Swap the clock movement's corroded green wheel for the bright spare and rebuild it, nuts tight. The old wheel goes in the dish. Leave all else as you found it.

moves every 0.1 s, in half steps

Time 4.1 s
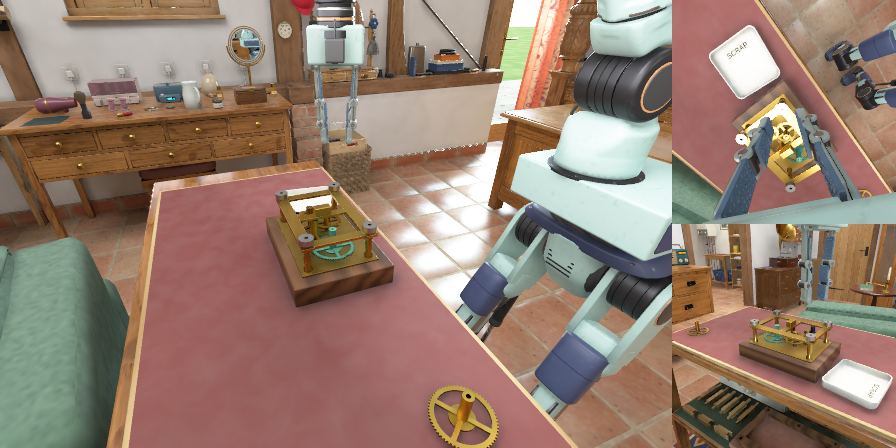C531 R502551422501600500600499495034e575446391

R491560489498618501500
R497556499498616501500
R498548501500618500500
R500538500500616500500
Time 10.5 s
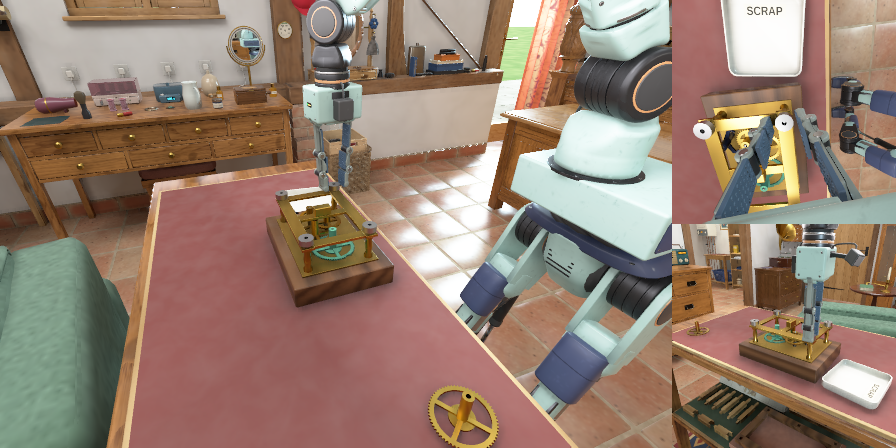C531 R500575420501600500593500537033e566451397

R500502500499620498500
R500500500499618498500
R500500500500616500500
R502500499502616499500
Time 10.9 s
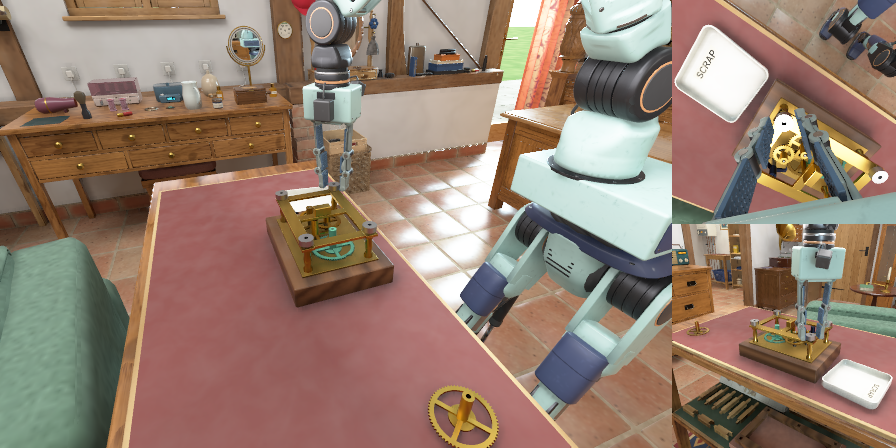C531 R500575420501600499592499461033e564453390

R500500500501618497500
R500500500499618498500
R500502500500612500500
R500502500502590499500
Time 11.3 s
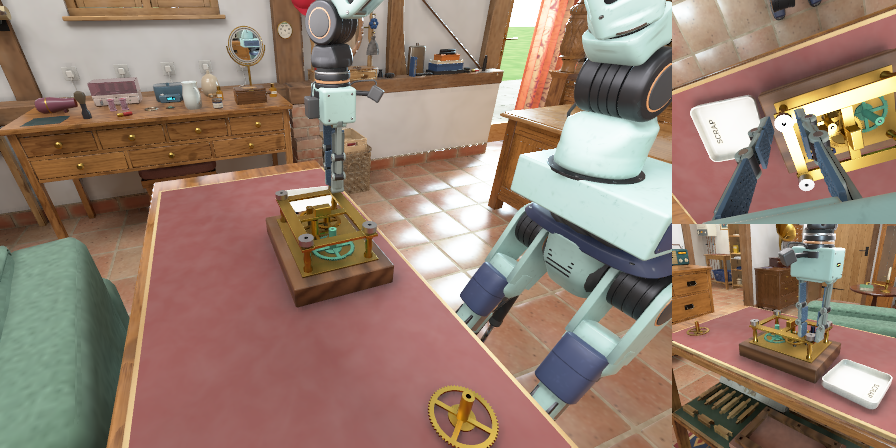C531 R501575420501600499520499402033e563456382

R500500500502564499481
R500500500500536500500
R500500500500510500500
R500500500500456500500
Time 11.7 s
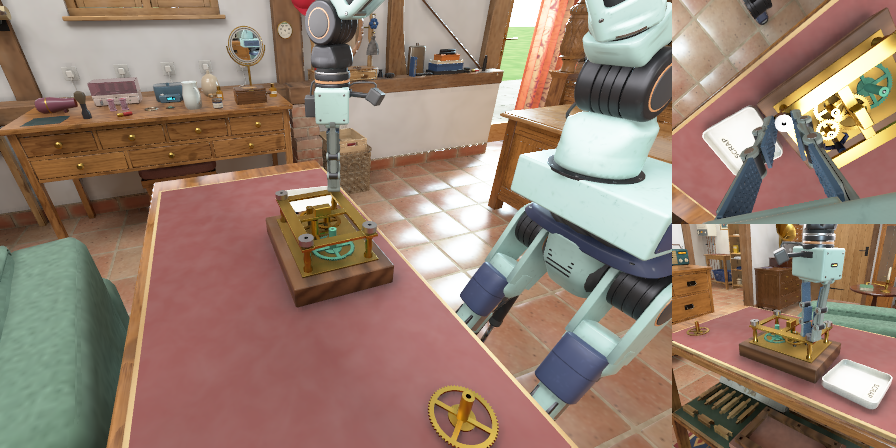C531 R500575420501600500502500400022e562457379

R500500500500406500500
R500500500500384500500
R500500500498382501500
R500500500498382501500
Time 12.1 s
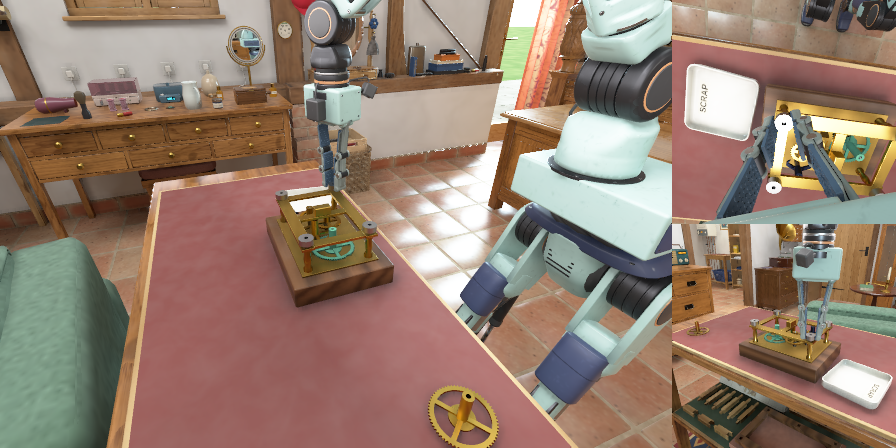C531 R500575420501600500577499436022e563454386

R500498500498382501500
R500498500498384501500
R500498500498382501500
R500498500498382501500
